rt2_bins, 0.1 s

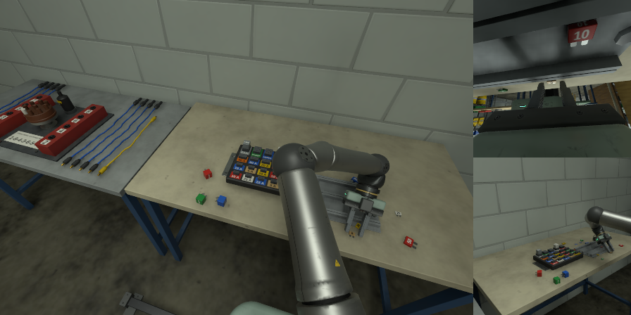R 431 -105 16, -70 8 -71, -11 -99 0, 31. Base. Camera 10 173 688, 67 20 -71, 28 -96 0

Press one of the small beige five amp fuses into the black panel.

0 128 128 127 128 128 128 184 128 128 128
